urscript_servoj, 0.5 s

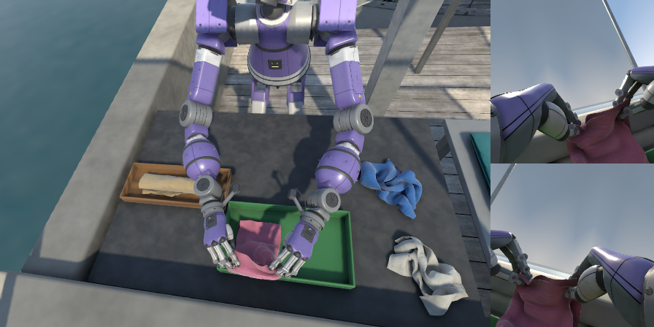R joints 79 15 -44 57 -37 -1 96, 779 -41 941, 66 51 -55, 64 0 77, 0, tips 14 40 125, 20 51 126, 4 50 125, -12 47 122. L joints 79 19 -45 56 -11 4 74, 778 65 938, 65 -53 -55, -64 0 -77, 0, tips 14 -39 125, 23 -50 126, 5 -50 126, -13 -47 121. Torso joints 399. Base. Camera 899 79 1647, -51 -16 -85, -14 98 -11
servoj([1.3706, 0.2676, -0.7685, 0.9946, -0.6402, -0.0145, 1.6819]) # right
rq_move(255) # right
set_thumb([0.014, 0.040, 0.125]) # right
set_index([0.020, 0.051, 0.126]) # right
set_middle([0.004, 0.050, 0.125]) # right
set_ring([-0.012, 0.047, 0.122]) # right
servoj([1.3802, 0.3250, -0.7933, 0.9743, -0.1862, 0.0654, 1.2991]) # left
rq_move(255) # left
set_thumb([0.014, -0.039, 0.125]) # left
set_index([0.023, -0.050, 0.126]) # left
set_middle([0.005, -0.050, 0.126]) # left
set_ring([-0.013, -0.047, 0.121]) # left
set_torso([0.399])
set_base([0.000, 0.000, 0.0000])

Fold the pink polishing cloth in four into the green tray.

servoj([1.6439, 0.4816, -1.3677, 1.1582, -0.1723, -0.2294, 1.8680]) # right
set_thumb([0.018, 0.069, 0.112]) # right
set_index([0.019, 0.033, 0.118]) # right
set_middle([0.005, 0.042, 0.121]) # right
set_ring([-0.012, 0.048, 0.122]) # right
servoj([1.5442, 0.4906, -1.1892, 1.1492, 0.0733, -0.1597, 1.5078]) # left
set_thumb([0.019, -0.068, 0.112]) # left
set_index([0.019, -0.032, 0.118]) # left
set_middle([0.005, -0.042, 0.121]) # left
